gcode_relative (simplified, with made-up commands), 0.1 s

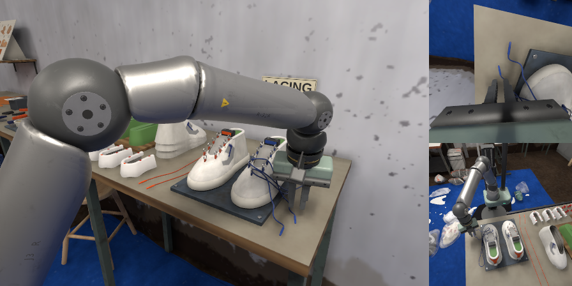R 582 -227 40, 20 5 -98, -26 97 0, 13. Base. Camera 69 -349 374, 77 52 -36, 56 -83 0

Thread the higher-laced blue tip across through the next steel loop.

G91 G1 X-0.1 Y-0.2 Z-1.2 A0.4 B-0.3 C0.5 S12.7
